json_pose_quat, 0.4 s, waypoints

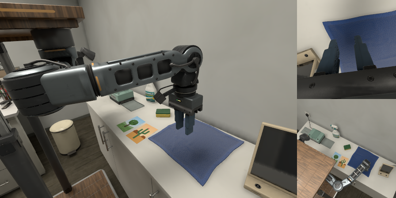R 551 -527 193, 0 -1 -100, 2 100 -1, 30. Camera 245 -777 471, 52 76 -39, 80 -60 -9
{"arm": {"position": [0.551, -0.527, 0.193], "rotation": [0.000, -0.011, -1.000, 0.003], "gripper": 0.030}}

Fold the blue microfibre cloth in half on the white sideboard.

{"arm": {"position": [0.555, -0.587, 0.066], "rotation": [0.001, -0.016, -1.000, 0.000]}}
